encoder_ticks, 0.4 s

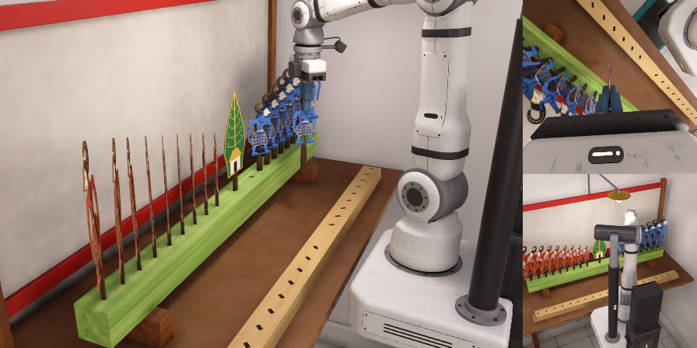R joints 24 -2 110 0 72 106, 414 -156 1116, 0 0 -100, -77 64 0, 2. Torso joints 447. Base. Camera -90 1073 1468, 42 -82 -38, -89 -46 0
2319,2024,3301,2047,2867,3254,2,447,0,0,2048

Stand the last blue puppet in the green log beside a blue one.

2179,2118,3178,2056,2899,3326,0,447,0,0,2048
